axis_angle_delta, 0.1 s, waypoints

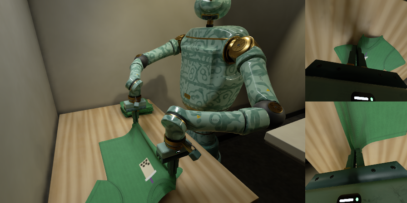R 472 -7 97, 1 0 -100, 100 3 1, 4. L 457 380 97, 0 0 -100, 100 3 0, 4. Base. Camera 694 754 560, -36 -84 -40, -92 39 0

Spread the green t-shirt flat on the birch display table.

right position: 0.5 0.1 1.3; rotation: -0.06 0.02 1.00 0.8; gripper: 0.0
left position: 0.5 0.1 1.1; rotation: 0.30 -0.95 -0.07 0.6; gripper: 0.6
base: 0.0 0.0 0.0
